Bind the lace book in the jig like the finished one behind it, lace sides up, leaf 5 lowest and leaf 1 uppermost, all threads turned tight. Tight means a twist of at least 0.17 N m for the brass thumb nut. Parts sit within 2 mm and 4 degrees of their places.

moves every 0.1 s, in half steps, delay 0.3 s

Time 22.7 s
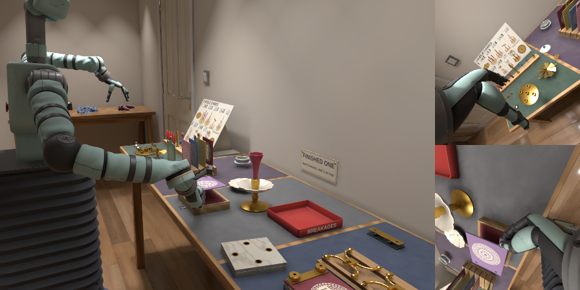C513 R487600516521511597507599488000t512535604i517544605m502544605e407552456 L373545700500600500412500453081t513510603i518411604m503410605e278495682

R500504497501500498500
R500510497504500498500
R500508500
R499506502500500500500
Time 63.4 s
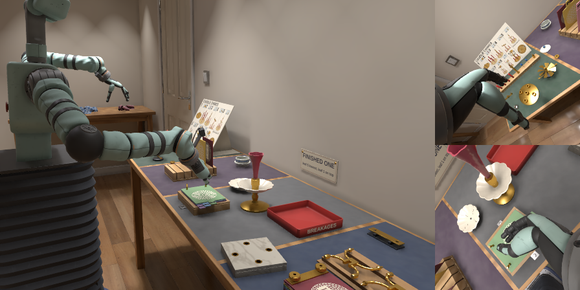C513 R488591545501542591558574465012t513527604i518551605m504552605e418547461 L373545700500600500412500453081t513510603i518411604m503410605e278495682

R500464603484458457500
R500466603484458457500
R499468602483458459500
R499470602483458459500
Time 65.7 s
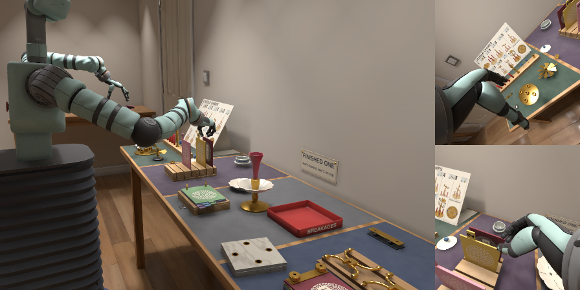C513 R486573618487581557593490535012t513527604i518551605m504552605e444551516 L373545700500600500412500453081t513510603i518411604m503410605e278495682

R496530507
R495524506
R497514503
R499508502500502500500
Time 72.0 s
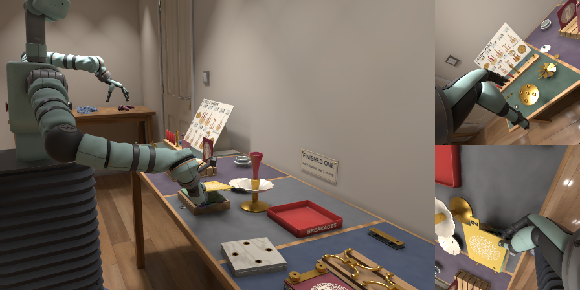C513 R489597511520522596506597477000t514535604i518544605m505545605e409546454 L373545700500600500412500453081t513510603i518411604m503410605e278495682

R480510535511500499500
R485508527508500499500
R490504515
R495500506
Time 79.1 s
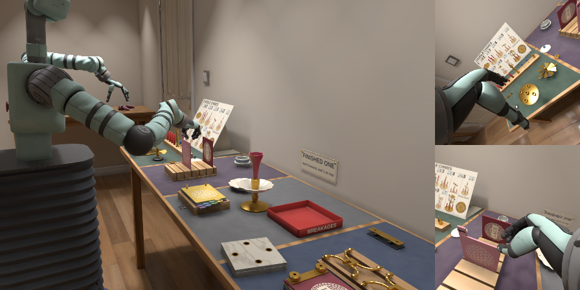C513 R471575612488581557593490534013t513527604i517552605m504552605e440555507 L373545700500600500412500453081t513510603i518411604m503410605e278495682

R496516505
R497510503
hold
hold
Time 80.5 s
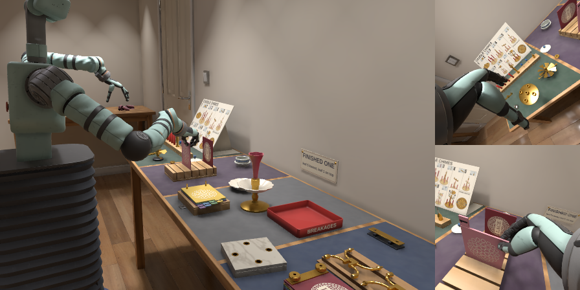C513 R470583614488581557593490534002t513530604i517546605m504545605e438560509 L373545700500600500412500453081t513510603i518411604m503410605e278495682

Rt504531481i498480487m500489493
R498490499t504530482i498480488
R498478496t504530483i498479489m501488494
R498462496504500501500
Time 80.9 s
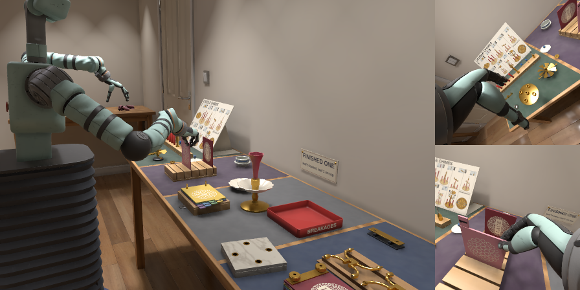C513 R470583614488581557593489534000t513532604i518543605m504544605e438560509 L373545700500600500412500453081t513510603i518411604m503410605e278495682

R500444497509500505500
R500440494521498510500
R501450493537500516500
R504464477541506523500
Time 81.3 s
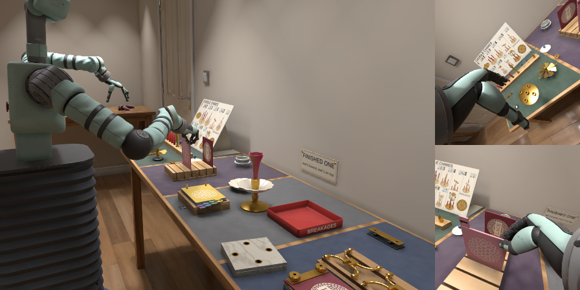C513 R470579614488581558593489534000t513533603i518543605m502543605e439559508 L373545700500600500412500453081t513510603i518411604m503410605e278495682

R508480451536514532500
R512496425525522538500
R515510404517528544500
R515518391512532547500
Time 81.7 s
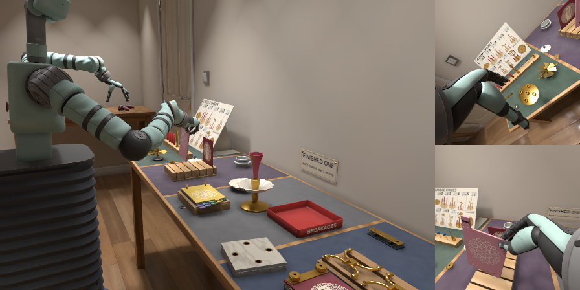C513 R470568613480564574595494531000t513533604i518543605m501542605e437559503 L373545700500600500412500453081t513510603i518411604m503410605e278495682

R517520390509532548500e466482420
R515524391509532548500i498478488e466474423
R515526391509532548500e465472427
R515530391506532548500e466470433
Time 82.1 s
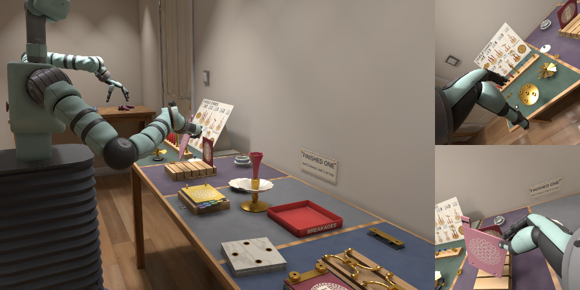C513 R474569594479545587597522512000t513533604i518543605m501542605e430561487 L373545700500600500412500453081t513510603i518411604m503410605e278495682

R515530391506532548500
R515530391509532548500
R515530391509532548500i498478487m503489493
R517530393507532546500
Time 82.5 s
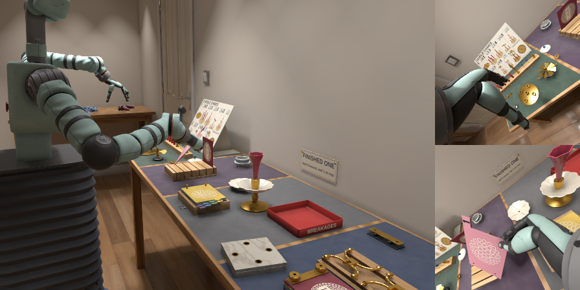C513 R478574570487533593583556491000t513533604i517543605m501542605e422555470 L373545700500600500412500453081t513510603i518411604m503410605e278495682

R515530394507532546500
R513530394508532549500e477476475
R514530396509532548500e482482481
R514536398507528541500e486490488
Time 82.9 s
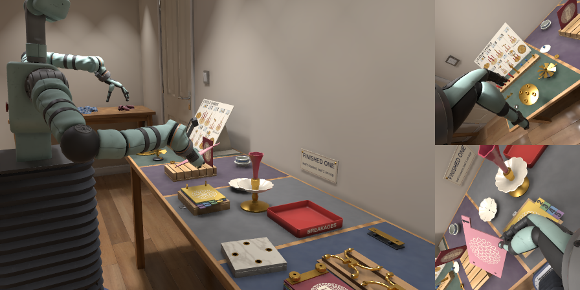C513 R483581546501525597553582479000t513533604i518542605m503542605e415546459 L373545700500600500412500453081t513510603i518411604m503410605e278495682

R513548406505520531500
R510546421503512521500
R506534444501506508500
R504520469499502502500
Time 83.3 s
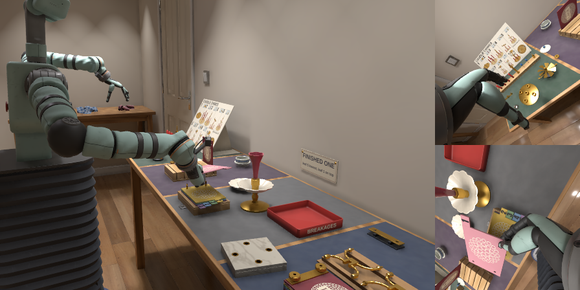C513 R487589523515522596516596476000t513533604i518542605m503542605e411542454 L373545700500600500412500453081t513510603i518411604m503410605e278495682

R499508489
hold
hold
hold
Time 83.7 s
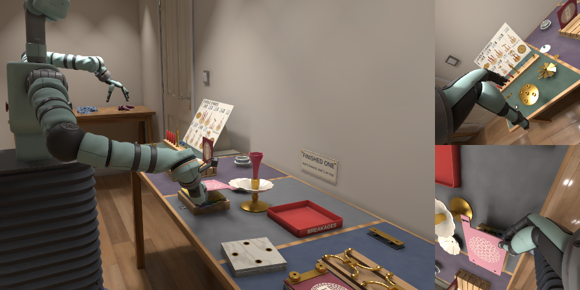C513 R489598510519522596505597477000t513533604i518542605m503542605e410545455 L373545700500600500412500453081t513510603i518411604m503410605e278495682

R498496499t503531482m501489494
hold
hold
R499494502
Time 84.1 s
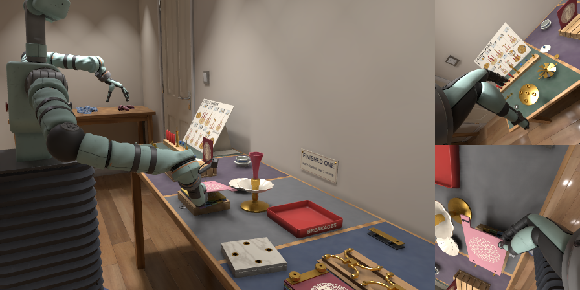C513 R489598510519523596505597476000t513533604i518542605m503542605e410545455 L373545700500600500412500453081t513510603i518411604m503410605e278495682

hold
hold
hold
R492500509503500500500
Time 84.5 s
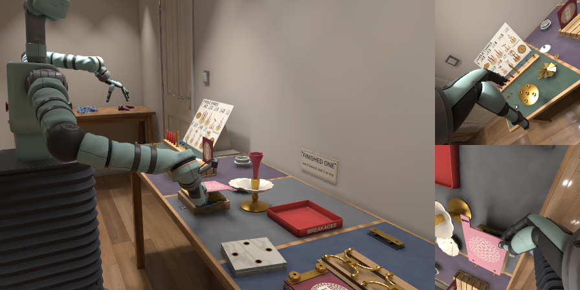C513 R489598510519523596505597476000t513533604i518542605m503542605e410545455 L373545700500600500412500453081t513510603i518411604m503410605e278495682

R487504521505502497500
R485506529505502497500
R481506537508500497500
R480508538508500497500
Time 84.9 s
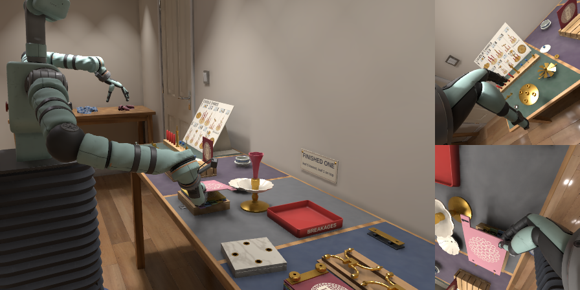C513 R489598511519521596505597477000t513533604i518542605m503542605e410545455 L373545700500600500412500453081t513510603i518411604m503410605e278495682

R480508535508502497500
R485506527
R491504513
R496502505
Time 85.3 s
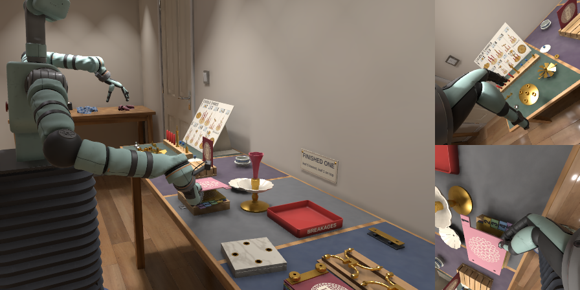C513 R485600519520516597508598482000t513533604i518542605m503542605e408549455 L373545700500600500412500453081t513510603i518411604m503410605e278495682

R499498502501500498500
hold
hold
R497502497
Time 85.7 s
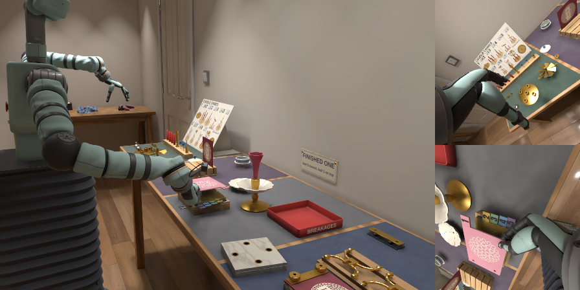C513 R483602522521514597508598484000t513533604i518542605m503542605e406551456 L373545700500600500412500453081t513510603i518411604m503410605e278495682

R497508497502498501500
R500508500
R500506503
R496504502
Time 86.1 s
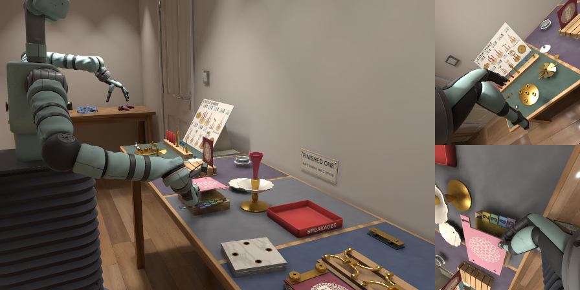C513 R483602522521514597509598484000t513533604i518542605m503542605e406551456 L373545700500600500412500453081t513510603i518411604m503410605e278495682

R494504498
R497502497496500499500
R500498497494500498500
R500496500490500496500
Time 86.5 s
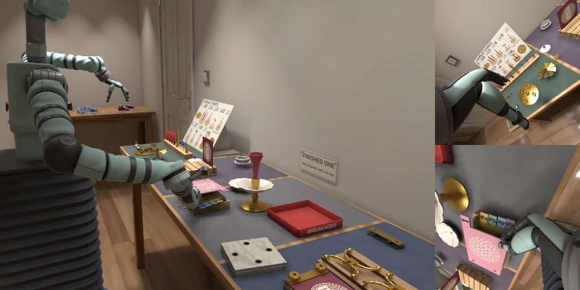C513 R483604522520513597508599485000t513533604i518542605m503542605e406553457 L373545700500600500412500453081t513510603i518411604m503410605e278495682

R497498503486502495500
R497498503490500496500
R497496500497500497500
hold
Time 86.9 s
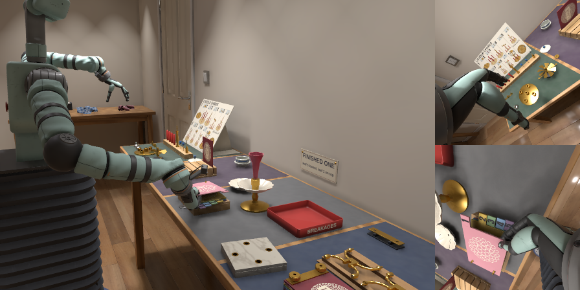C513 R483605522521519596510597479000t513533604i518542605m503542605e407551456 L373545700500600500412500453081t513510603i518411604m503410605e278495682

hold
R500496500496500502500t501524488i498483491m501491495
R501496498490502502500t500509497i499494498m500497499
R503496497487502502500t500499500i500501500m500501500
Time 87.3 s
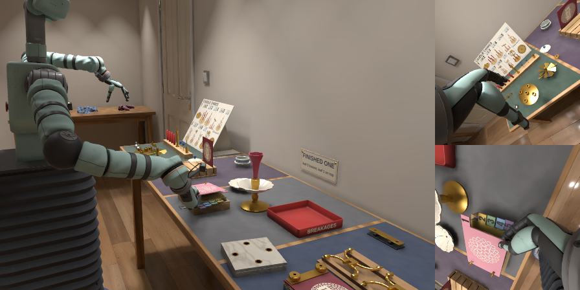C513 R483605522521522595512596476000t513533604i518542605m503542605e407550456 L373545700500600500412500453081t513510603i518411604m503410605e278495682

R505494494485502502500t500499500i500501500
R508496488t500499499i500502499m500502499
R511494481494500500500t500499500m500503500
R511488478t500495500i500507500m500508500
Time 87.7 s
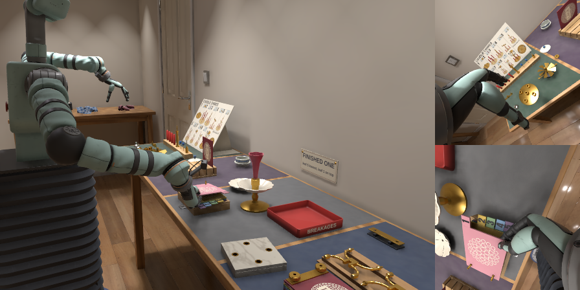C513 R484605522522529593510594468000t513531604i518544606m503543605e409547455 L373545700500600500412500453081t513510603i518411604m503410605e278495682

R511482478500500500500m501509500
R510478479t500498500m501506500
R506478487
R501486493t500501500i500501500
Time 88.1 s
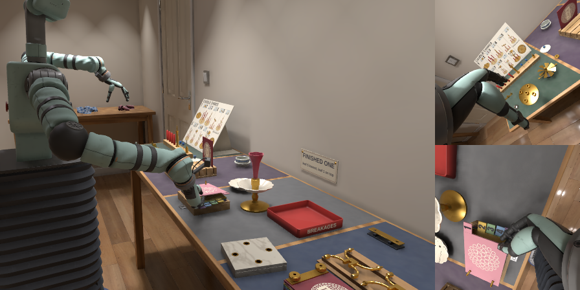C513 R487604518522533592509593464007t513528604i518548605m503548605e411544455 L373545700500600500412500453081t513510603i518411604m503410605e278495682

hold
hold
R500496500
R500494503
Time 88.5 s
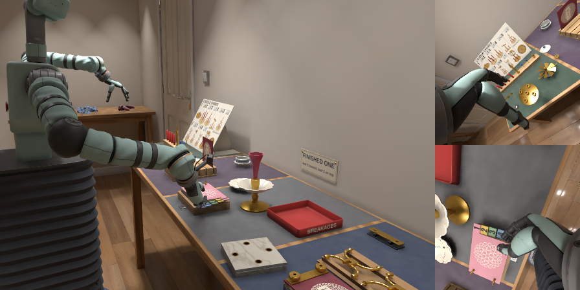C513 R488601516522533592509593465012t513527604i518551605m504552605e411542454 L373545700500600500412500453081t513510603i518411604m503410605e278495682

R500488518497494492500
R503480540493484483500
R506466569490472472500
R508456594485462463500e529514525
R509454606483458459500
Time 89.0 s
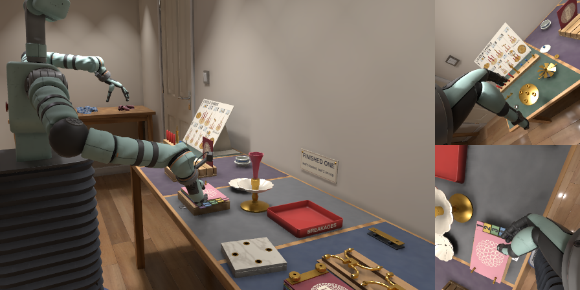C513 R488600519520533592514592463012t513527604i518552605m504552605e412542455 L373545700500600500412500453081t513510603i518411604m503410605e278495682

R510454607483458459500
R510456607483458459500
R509458606484458457500
R507460607484458457500
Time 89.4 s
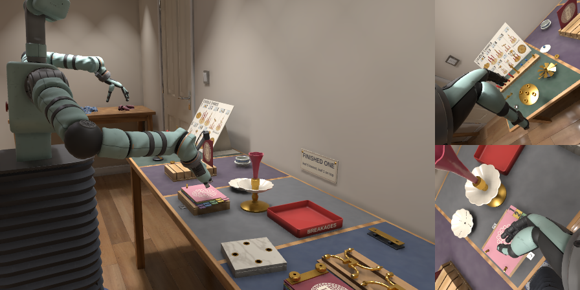C513 R490591540504541591549579463012t513527604i518552605m504552605e418544460 L373545700500600500412500453081t513510603i518411604m503410605e278495682

R507462607483460459500
R507466607483460459500
R507468607484458460500
R507470607484458457500
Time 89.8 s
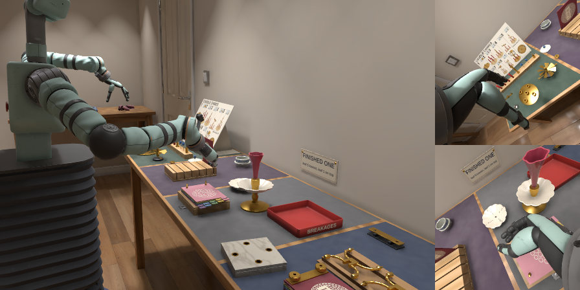C513 R491583564490553584581553476012t513527604i518552605m504552605e428549472 L373545700500600500412500453081t513510603i518411604m503410605e278495682

R509472606484458457500
R507474607483458459500
R507478607484460460500
R507480607486464464500
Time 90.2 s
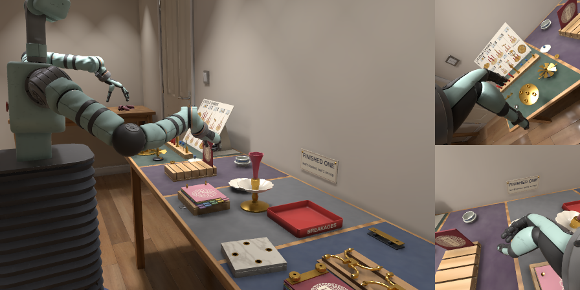C513 R493578588484567572598522501012t513527604i518552605m504552605e438551489 L373545700500600500412500453081t513510603i518411604m503410605e278495682

R506482603489470470500
R504488581495482482500
R504492554498494493500
R500496524
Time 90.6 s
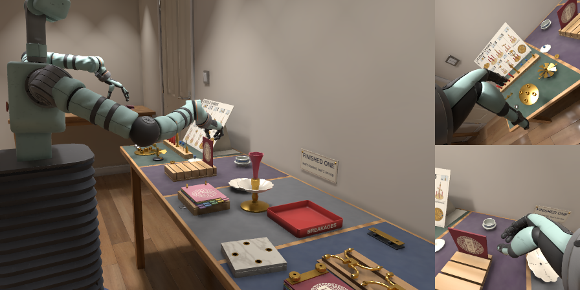C513 R494574612486580559596495529012t513527604i518552605m504552605e444549510 L373545700500600500412500453081t513510603i518411604m503410605e278495682

R500496503
hold
hold
hold
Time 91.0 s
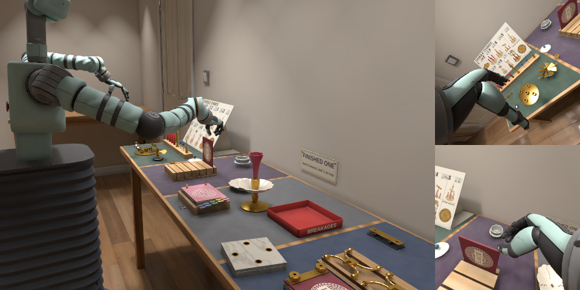C513 R495573622487582556593490535012t513527604i518552605m504552605e445547522 L373545700500600500412500453081t513510603i518411604m503410605e278495682

hold
R500498497
hold
R498498496
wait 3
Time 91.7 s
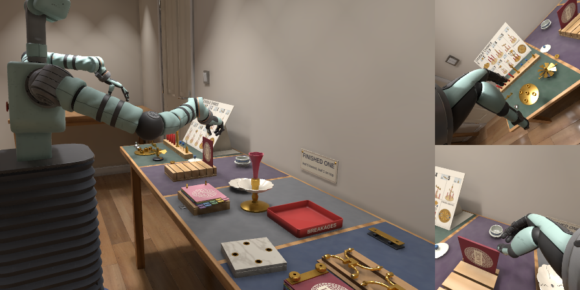C513 R495573622487581557593490534012t513527604i518552605m504552605e445547523 L373545700500600500412500453081t513510603i518411604m503410605e278495682

R498504499
R496514502
R493524505501500498500
R493530508
R493528508
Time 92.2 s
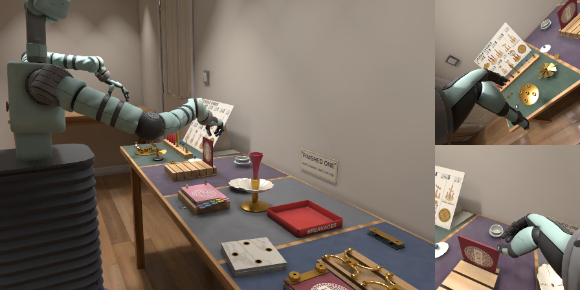C513 R495574622488581557593490534012t513527604i518552605m504552605e445547523 L373545700500600500412500453081t513510603i518411604m503410605e278495682

R493524508
R495518503
R496510502
hold
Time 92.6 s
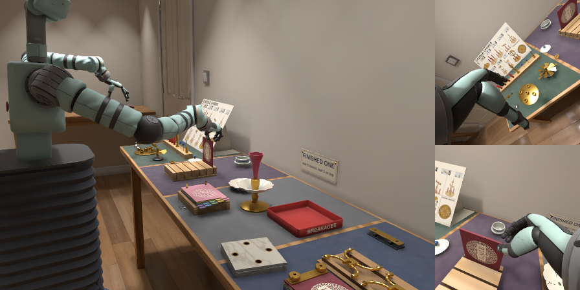C513 R494581624488581557593490534012t513527604i518552605m504552605e444551524 L373545700500600500412500453081t513510603i518411604m503410605e278495682

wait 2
Rt500504500i500495500m500495500
hold
Ri500495500m500495500
Rt500504500i500494500m500495500
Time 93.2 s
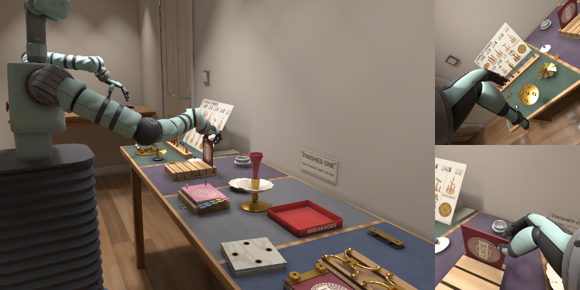C513 R493583625488581557593490534012t513527604i518552605m504552605e443552526 L373545700500600500412500453081t513510603i518411604m503410605e278495682

Ri500494500m500495500
Rt500504500m500495500
Rt501506498i499495498m500498499
R500498497500498500500t502519491i499488493m500495496
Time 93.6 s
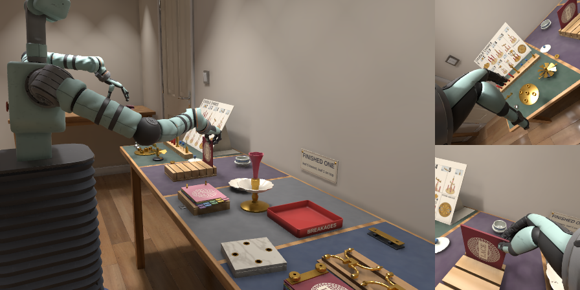C513 R493583625488581557593490534003t513531604i518546606m504547605e443552526 L373545700500600500412500453081t513510603i518411604m503410605e278495682

Rt504531483i498481489m501492494
Rt505532481i498480487m501491494
R497488497t504531482i496479488m501490494
R497476497t504530483i497478488
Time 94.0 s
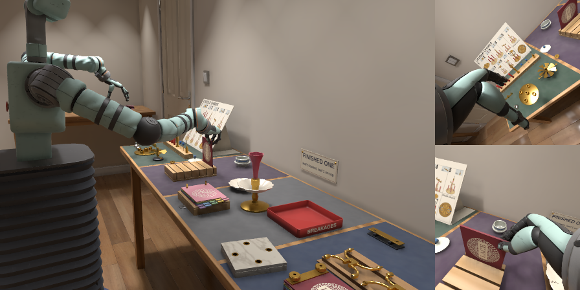C513 R493583625487581557593490535000t513532604i519543606m503544605e443552526 L373545700500600500412500453081t513510603i518411604m503410605e278495682

R498460496504500501500
R498442496512500505500
R500438494523500510500
R501446490540502519500
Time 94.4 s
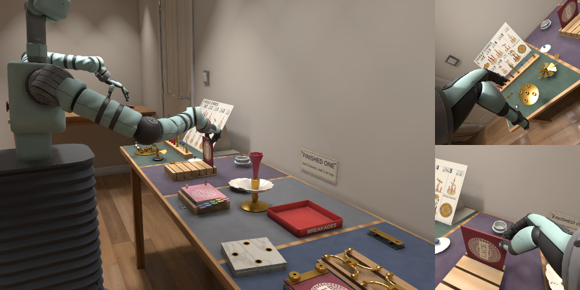C513 R493581625488581557593490535000t513533603i518543605m508544604e443551525 L373545700500600500412500453081t513510603i518411604m503410605e278495682

R501466469543508527500
R499484438535516533500
R494500410524524539500
R492510390516528546500
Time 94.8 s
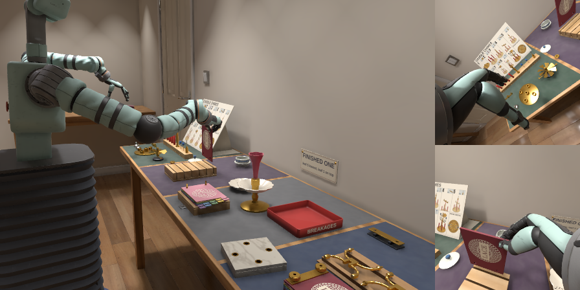C513 R493569625482569570594492533000t513533604i518543605m507544604e444550521 L373545700500600500412500453081t513510603i518411604m503410605e278495682

R492518381510530549500
R493522380509532548500t505530483m497489494e471498406
R492524381509532548500
R492528381508530549500
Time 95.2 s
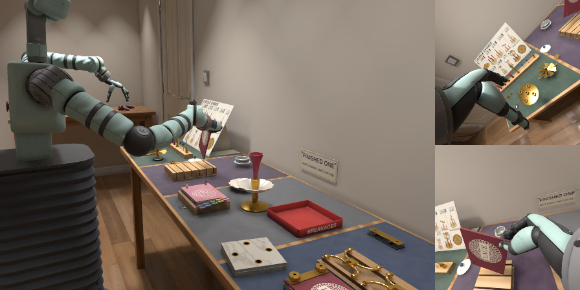C513 R493568607478547585597515516000t513533604i518543605m507544604e439556504 L373545700500600500412500453081t513510603i518411604m503410605e278495682

R492530381508530549500
R491530383509530548500
R492530384507530546500
R492530384509532548500
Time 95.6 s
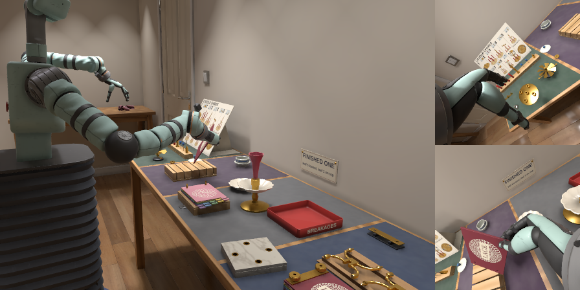C513 R492573581485535593587550495000t513533603i518543605m505544604e432555484 L373545700500600500412500453081t513510603i518411604m503410605e278495682

R491530383509532548500
R491530383509530548500
R492530384508530549500
R491532386507530546500e468478467
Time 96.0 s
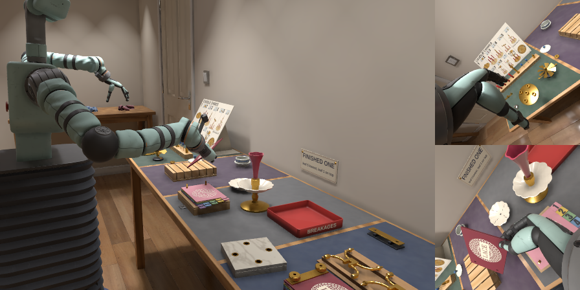C513 R491580556497525597560578482000t513533603i518543605m505544604e423549467 L373545700500600500412500453081t513510603i518411604m503410605e278495682

R491538389507526541500e469492475
R493548396505520531500
R494548413503514521500
R494536437
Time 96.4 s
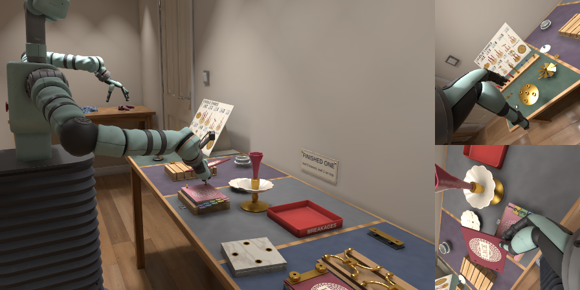C513 R490587531512521597524594477000t513533603i518543605m505544604e416542457 L373545700500600500412500453081t513510603i518411604m503410605e278495682

R496522465
R498506487
R498498499
hold
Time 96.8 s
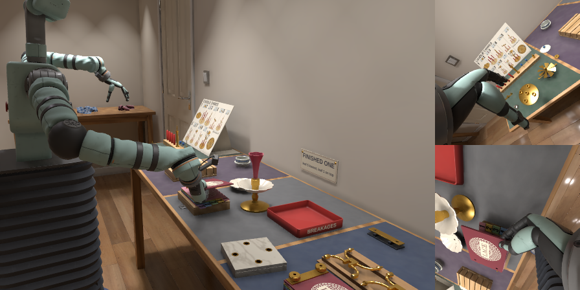C513 R490597511519521596505597478000t513533603i518543605m505544604e411543455 L373545700500600500412500453081t513510603i518411604m503410605e278495682

hold
hold
Rt506530483m499490495
R497494500
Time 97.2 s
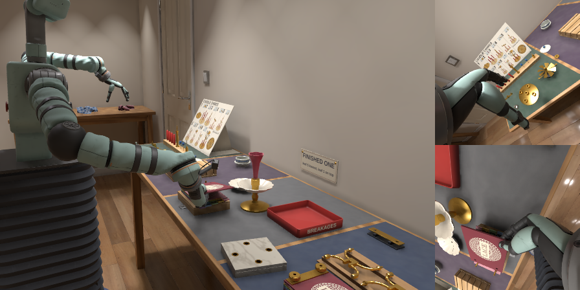C513 R490598510519521596505597477000t513533603i518543605m505544604e411544455 L373545700500600500412500453081t513510603i518411604m503410605e278495682

hold
Rm502492496
hold
hold
R492500509507502498500
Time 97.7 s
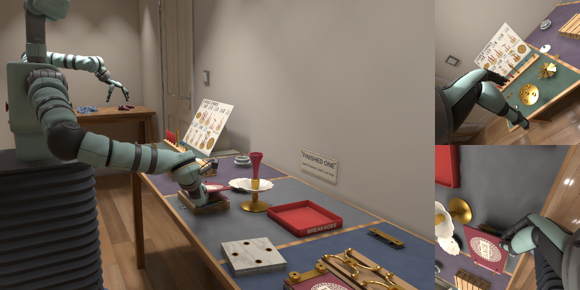C513 R490598510519521596505597477000t513533604i518543605m501543604e411544455 L373545700500600500412500453081t513510603i518411604m503410605e278495682

R487504518511504496500m500491495
R482506524512506495500
R479504530514506493500
R480504538511504496500
